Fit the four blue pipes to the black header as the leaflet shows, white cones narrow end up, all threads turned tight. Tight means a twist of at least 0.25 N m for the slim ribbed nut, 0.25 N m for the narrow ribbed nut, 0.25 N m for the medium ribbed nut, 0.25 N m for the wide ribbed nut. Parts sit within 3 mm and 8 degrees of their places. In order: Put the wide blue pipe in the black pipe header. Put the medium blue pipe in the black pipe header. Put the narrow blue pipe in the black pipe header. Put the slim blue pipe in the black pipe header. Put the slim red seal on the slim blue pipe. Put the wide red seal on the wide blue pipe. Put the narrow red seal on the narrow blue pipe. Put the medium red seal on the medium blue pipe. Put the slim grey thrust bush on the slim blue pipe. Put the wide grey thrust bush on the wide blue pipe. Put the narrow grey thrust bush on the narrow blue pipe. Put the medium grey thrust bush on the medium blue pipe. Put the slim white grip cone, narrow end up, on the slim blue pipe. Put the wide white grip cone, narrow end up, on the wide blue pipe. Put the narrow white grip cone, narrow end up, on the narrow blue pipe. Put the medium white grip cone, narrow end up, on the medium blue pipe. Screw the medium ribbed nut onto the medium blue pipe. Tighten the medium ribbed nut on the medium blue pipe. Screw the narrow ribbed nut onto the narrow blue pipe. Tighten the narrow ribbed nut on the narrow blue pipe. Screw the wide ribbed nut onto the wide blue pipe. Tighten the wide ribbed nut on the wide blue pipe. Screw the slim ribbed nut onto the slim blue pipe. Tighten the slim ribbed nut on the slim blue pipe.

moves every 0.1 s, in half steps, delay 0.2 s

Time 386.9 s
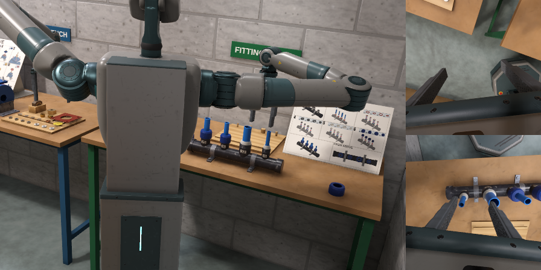C521 R572634632499600500415499552074e632582578 L345642682500600500600500507128e324534609

R627540426500410498500
R623544427500408498500
R623546429500408498500
R621550429500408498500e459498387
R621554429500410498500e460504401
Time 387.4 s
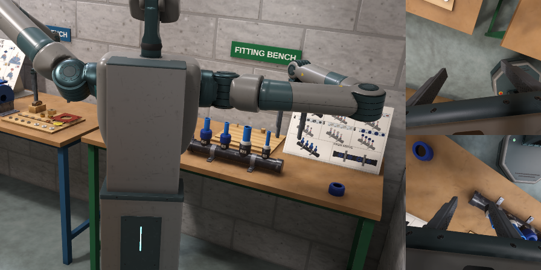C521 R597642618500600500400500494074e629580541 L345642682500600500600500507128e324535609

R619558429500412498500e464510417
R619560431502414498500e467508428 Le500498504
R615566431502418498500e470506444
R611572433500422498500e477512458
R604572438500426498500e484514471
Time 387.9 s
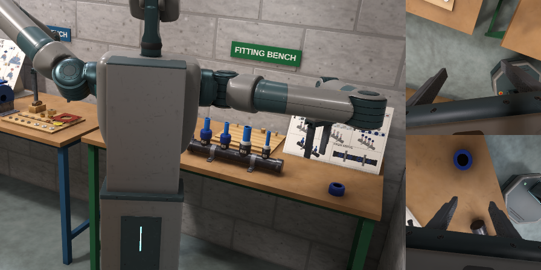C521 R621653605499600500422500438074e621580521 L345641682500600500600500507128e324534610

R588570449500432498500e491514483
R567564459500436498500e495512492
R542552473500444498500e498512496
R523536484500454498500
R512518493500470498500
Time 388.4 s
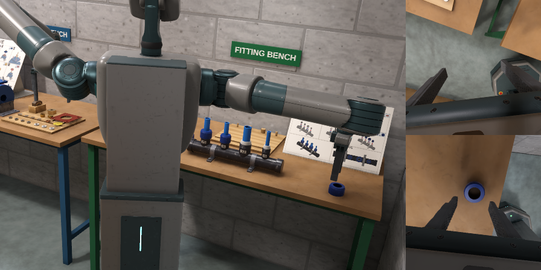C521 R641669594499600500464500407074e617583514 L345642682500600500600500507128e324534610

R504506496
hold
hold
hold
R498510498
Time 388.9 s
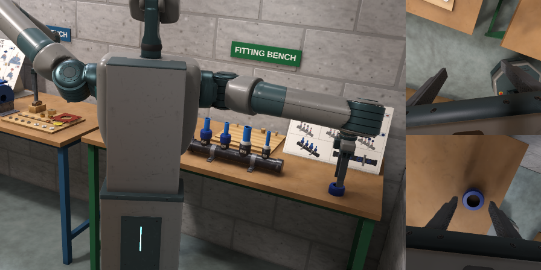C521 R642671593500600500476500403074e618583514 L345642682500600500600500507128e324535609

R500524498502500500500
R500538500
R500544500
R500542500
R498536498
R498524498e502512506 Le498500502
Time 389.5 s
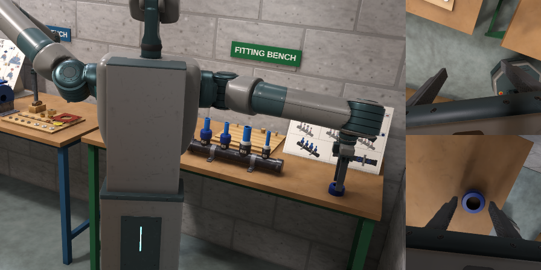C521 R642676593500600500476500403074e618584515 L345642682500600500600500507128e324535609

R498514498
hold
R500502498
hold
R500500498500500500460
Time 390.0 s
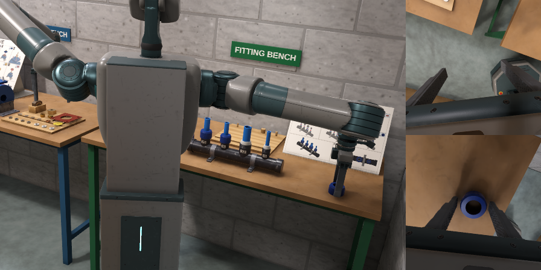C521 R642682593500600500476500403074e619586516 L345642682500600500600500507128e324535609

R500498498500500500460
R500498498500500500460
R498498498500500500490
R498498498500500500490
R498498498500500500490
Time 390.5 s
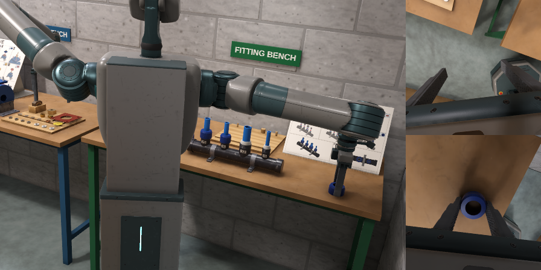C521 R642682593500600500476500403057e619586516 L345642682500600500600500507128e324535609

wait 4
R500486498
R498470498500498500500
R492442503500484500500e495484492 Le500500500
R484416507500470500500e493478490
R467396519500454500500e495472492
R450388528500444500500e500472502
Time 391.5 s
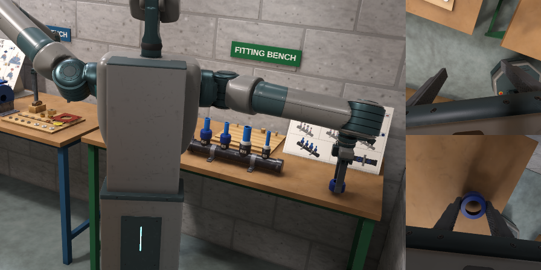C521 R642677593500600500480500402057e618585515 L345642682500600500600500507128e324535609

R431392537500434500500e505470512
R417400546500428500500e512480523
R406410551500420500500e516484531
R400416556500416500500e524492546
R394426558498412500500e530492558
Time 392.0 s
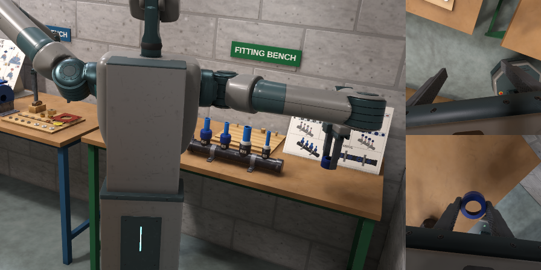C521 R630656600501600500522500402057e618579516 L345642682500600500600500507128e324535610

R392434560498408502500e535500572
R388442563498406502500e539500587
R387446565500404502500e540506601
R385452565500404500500e541510615
R385456567500404500500
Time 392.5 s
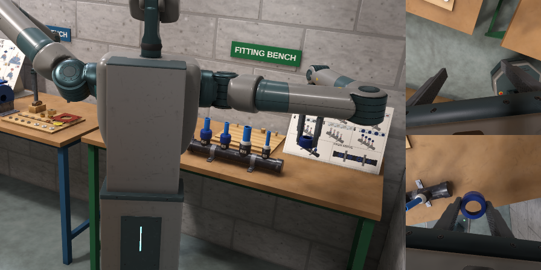C521 R609642613500600500575500434057e624578527 L345642682500600500600500507128e324535609

R383462567500404500500
R381466567500406502500
R379472567500408502500
R379478567500412502500
R381486567500416502500
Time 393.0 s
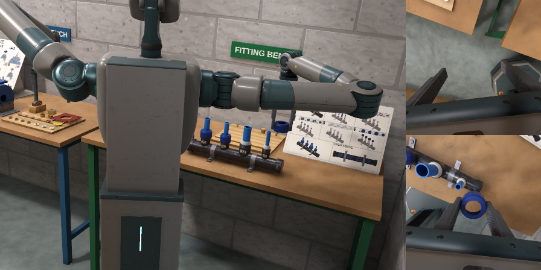C521 R585634626501600500600499495057e631580553 L345642682500600500600500507128e324535609

R387496565500420500500
R400508556500426500500
R419518544500430500500
R446524528500438502500
R469524514500448502500e491506541
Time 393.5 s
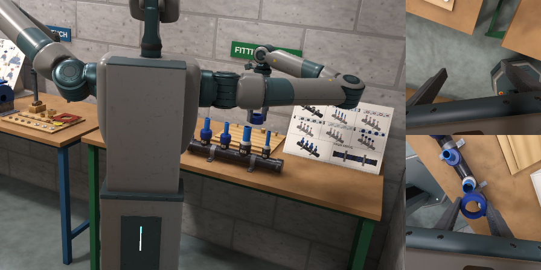C521 R563633639501600500587500549057e631583588 L345642682500600500600500507128e324535609

R486516505502466502500e495502516
R494508500502482500500e499500508
Re498500504
hold
hold
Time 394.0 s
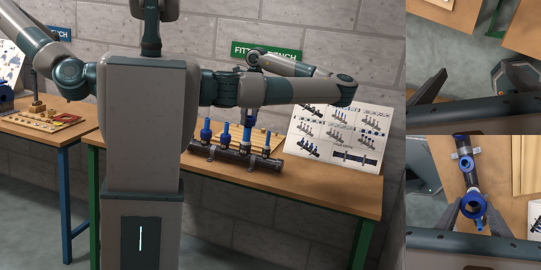C521 R557637642500600500570500572057e628585598 L345642682500600500600500507128e324535609

hold
hold
hold
R502498498
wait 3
R502510498
R502524498
R502538498
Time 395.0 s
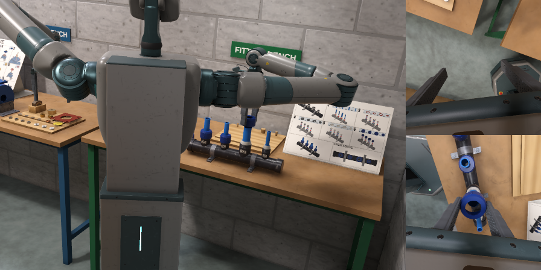C521 R558637642500600500569500572057e628584598 L345642682500600500600500507128e324535609

R500544498
R500540498
R498532498
R500524498
R500524498
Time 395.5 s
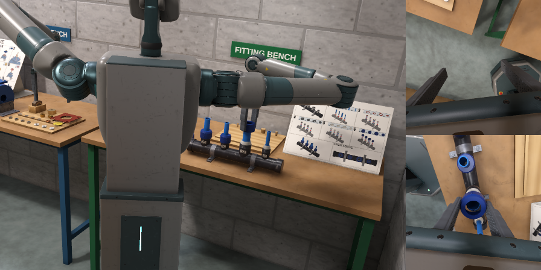C521 R558644642500600500569500572057e629586596 L345642682500600500600500507128e324535609

R500530498
R500540498
R500546498
R500546498
R500540498
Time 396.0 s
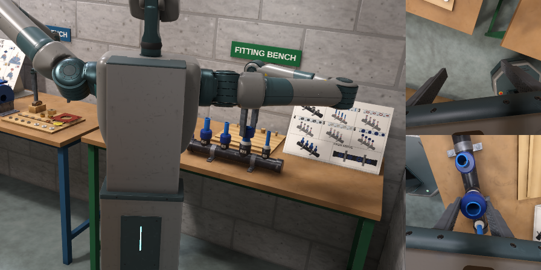C521 R558650642500600500569500572057e629587596 L345642682500600500600500507128e324535609

R500532498
R500522498
R500514498
R500508498
hold
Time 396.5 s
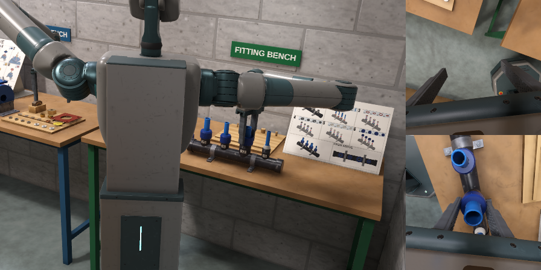C521 R558658642500600500569500572057e629589596 L345642682500600500600500507128e324535609

hold
hold
R500502498500546500500
R500502498500592500500
R500502498500632502500
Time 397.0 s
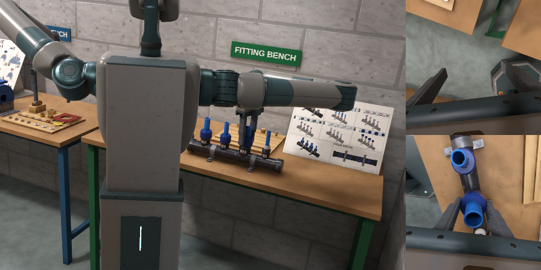C521 R558658642500600500572500569056e629589596 L345642682500600500600500507128e324535609

R500502498500646502500
R500502498500652502500
R500502498500654502500
R500502498500654502500e500496502
R502502498502654502500
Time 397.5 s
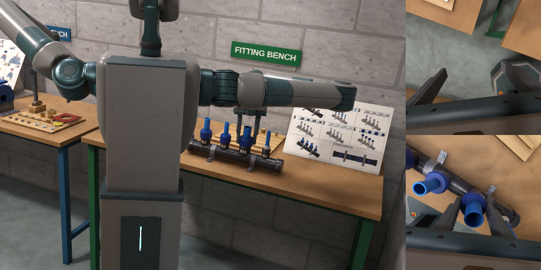C521 R558659642500600500600500491056e629590596 L345642682500600500600500507128e324535609

R502502498502654502500
R502502498502654502500
R502502498502654500500
R502502498502654500500
R502502498502654500500
